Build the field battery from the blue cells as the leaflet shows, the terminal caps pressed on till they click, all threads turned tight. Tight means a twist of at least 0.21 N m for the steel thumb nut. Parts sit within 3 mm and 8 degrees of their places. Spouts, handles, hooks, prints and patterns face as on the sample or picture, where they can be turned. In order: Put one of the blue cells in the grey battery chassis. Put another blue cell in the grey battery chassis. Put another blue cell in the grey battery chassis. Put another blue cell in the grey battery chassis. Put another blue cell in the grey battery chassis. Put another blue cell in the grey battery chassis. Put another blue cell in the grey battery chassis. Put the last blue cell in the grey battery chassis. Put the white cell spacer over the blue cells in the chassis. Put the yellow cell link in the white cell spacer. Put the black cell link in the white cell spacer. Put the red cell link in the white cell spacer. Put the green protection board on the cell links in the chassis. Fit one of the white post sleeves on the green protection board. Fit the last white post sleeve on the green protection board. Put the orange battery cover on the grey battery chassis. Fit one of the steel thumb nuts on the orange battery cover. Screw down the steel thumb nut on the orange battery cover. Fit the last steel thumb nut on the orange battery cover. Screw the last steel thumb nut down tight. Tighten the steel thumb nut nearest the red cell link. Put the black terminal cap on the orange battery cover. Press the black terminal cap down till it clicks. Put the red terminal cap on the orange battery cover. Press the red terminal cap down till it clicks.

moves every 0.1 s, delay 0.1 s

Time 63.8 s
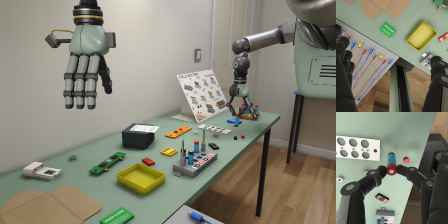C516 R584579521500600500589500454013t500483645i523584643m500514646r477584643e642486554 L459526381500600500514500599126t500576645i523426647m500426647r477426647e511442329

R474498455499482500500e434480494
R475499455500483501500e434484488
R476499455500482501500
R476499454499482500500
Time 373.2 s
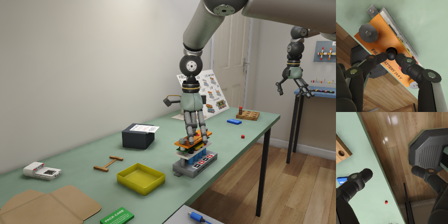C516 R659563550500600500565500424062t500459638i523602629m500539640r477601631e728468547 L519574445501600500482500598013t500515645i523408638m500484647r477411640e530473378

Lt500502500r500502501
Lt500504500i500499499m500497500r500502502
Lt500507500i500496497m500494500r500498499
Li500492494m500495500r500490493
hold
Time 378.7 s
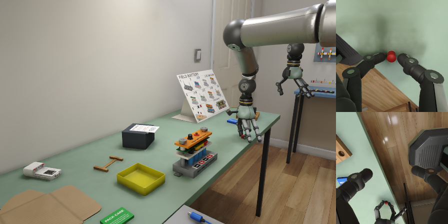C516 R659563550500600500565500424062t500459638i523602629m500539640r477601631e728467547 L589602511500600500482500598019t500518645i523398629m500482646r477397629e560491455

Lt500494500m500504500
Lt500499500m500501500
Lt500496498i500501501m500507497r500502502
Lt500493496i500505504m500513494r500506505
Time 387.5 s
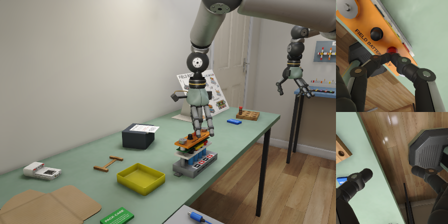C516 R659563550500600500565500424062t500459638i523602629m500539640r477601631e728468547 L526572453500600499482501598000t500506645i523405635m500492647r477404635e530471386

L500496500t500514501i500493494m500490500r500493494
L501496500t500513500m500489500
hold
L501499499t500505500
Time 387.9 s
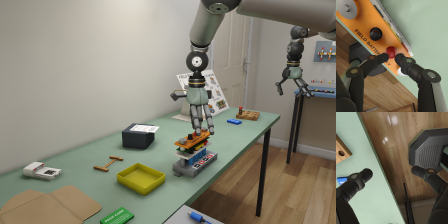C516 R659563550500600500565500424062t500459638i523602629m500539640r477601631e728468547 L525571454500600499482501598009t500514645i523400631m500487646r477400631e530471386

L501501499
L500504499
L500506499
L501506499
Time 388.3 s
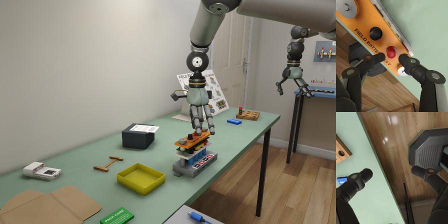C516 R659563550500600500565500424062t500459638i523602629m500539640r477601631e728468547 L525572454500600499482501598022t500520645i523397629m500481646r477398629e530471386

L501505499
L501503499
L501501499
L501500499
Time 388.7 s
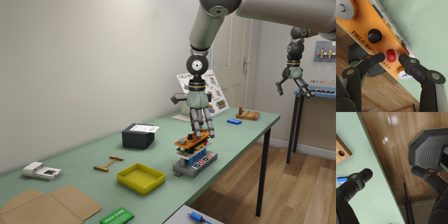C516 R659563550500600500565500424062t500459638i523602629m500539640r477601631e728468547 L525574454500600499482501598022t500520645i523397629m500481646r477398629e530472387

L501500499
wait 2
Lt500498500m500501500
Lt500495500m500505500
hold
Lt500495500m500505500
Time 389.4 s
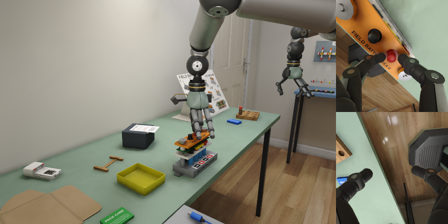C516 R659563550500600500565500424062t500459638i523602629m500539640r477601631e728468547 L526575453500600499482501598017t500518645i523397629m500483646r477398629e530472387

Lt500495500m500505500
Lt500495500m500499500
Lt500498499i500501501m500505498r500501501
Lt500497498i500506505m500507497r500505504
Lm500508497r500506505
Lt500495498i500506505m500509497r500506505
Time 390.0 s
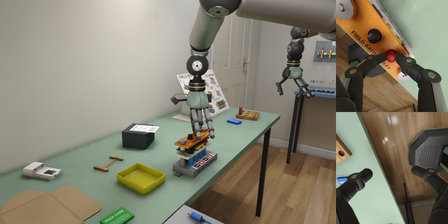C516 R659563550500600500565500424062t500459638i523602629m500539640r477601631e728468547 L526575454500600499482501598012t500515645i523398630m500485647r477399630e530472387

L501498499i500506505m500508498r500506505e501495504
L501497500i500506505r500506505e501495504
L500496500i500506504m500507498r500507505e500499502
Li500502502
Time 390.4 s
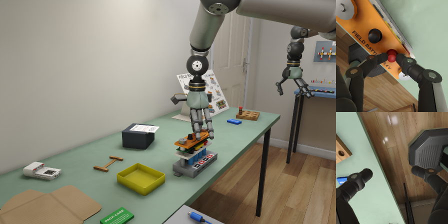C516 R659563550500600500565500424062t500459638i523602629m500539640r477601631e728468547 L526574453500600499482501598012t500515645i523406636m500486647r477406636e530471387

hold
Li500501501m500508497r500503502
Li500501500
Lt500497499i500500499m500506498r500502501
Lt500499499i500499499m500502499r500499500
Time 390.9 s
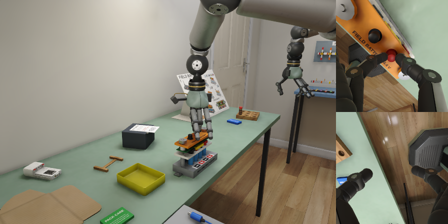C516 R659563550500600500565500424062t500459638i523602629m500539640r477601631e728468547 L525574453500600499482501598011t500514645i523410639m500485647r477412640e530471387

Lt500501500m500499500r500498499
Li500500501
Lt500501500i500500501m500499500
Lt500502500r500501500
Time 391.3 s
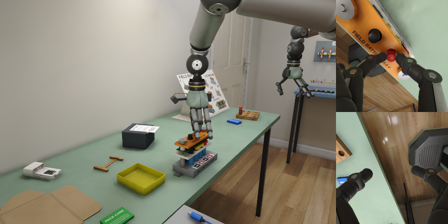C516 R659563550500600500565500424062t500459638i523602629m500539640r477601631e728468547 L525574454500600500482500598014t500515645i523408637m500484647r477411640e530471387

Lt500504500m500497500r500501500
Lt500506500i500496497m500496499r500493495
Li500492494r500489493
Lr500481486
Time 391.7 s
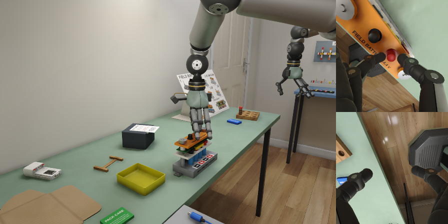C516 R659563550500600500565500424062t500459638i523602629m500539640r477601631e728468547 L525574454500600500482501598020t500519645i523408638m500481647r477415642e530471387

Li500496496r500486489
Li500496496r500492494
L501498499i500495496r500496496
L501493499
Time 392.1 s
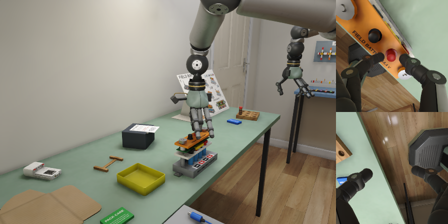C516 R659563550500600500565500424062t500459638i523602629m500539640r477601631e728468547 L525574454500600499482501598024t500521645i523402633m500480647r477399631e530471387

L501485499r500498498
L501477499i500499499r500498498
L501471500
L501467499
